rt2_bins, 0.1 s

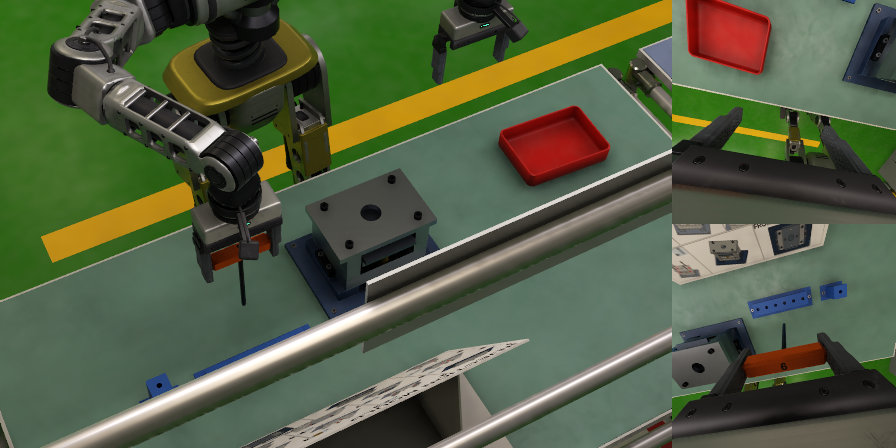R 534 -321 1178, 0 -1 -100, -10 -99 1, 89. L 370 221 1133, 0 0 -100, -11 -99 0, 110. Base. Camera 1295 -699 2374, -49 35 -80, 56 83 2

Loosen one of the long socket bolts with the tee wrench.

0 127 148 132 128 128 128 71 128 128 128 128 128 128 0 128 128 128
